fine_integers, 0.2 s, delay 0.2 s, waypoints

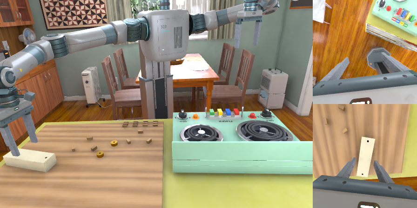R 457 -843 91, 0 1 -100, 74 -68 0, 72. L 460 261 330, 0 0 -100, 0 -100 0, 128. Base. Camera 1249 -691 507, -82 41 -40, 47 88 -5
45709,-84315,9085,-28700,-12613,-48,7153,45965,26064,32990,-31401,5,27,12800,0,0,0

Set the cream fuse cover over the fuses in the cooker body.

45657,-84366,8517,-28772,-12634,-14,7153,45905,26180,32950,-31411,3,14,12800,-17,15,-2
